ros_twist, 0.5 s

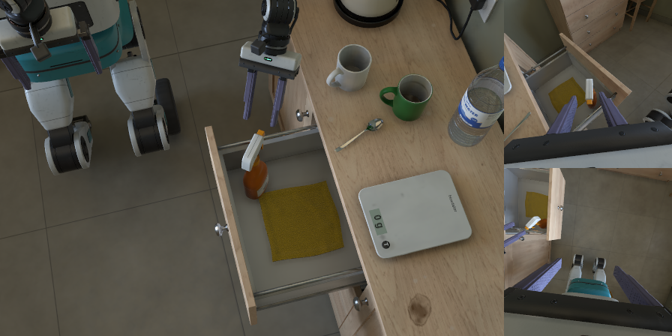R 370 48 789, 0 0 -100, 0 -100 0, 128. L 419 429 517, 54 -30 -79, -53 -84 -5, 54. Camera 1105 272 1882, -38 7 -92, 24 97 -2

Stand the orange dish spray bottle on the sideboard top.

right_twist: {linear: {x: 0.000, y: 0.000, z: 0.000}, angular: {x: 0.00, y: 0.00, z: 0.00}}
right_gripper: {position: 0.128}
left_twist: {linear: {x: 0.016, y: -0.011, z: -0.032}, angular: {x: -0.05, y: -0.10, z: -0.18}}
left_gripper: {position: 0.054}
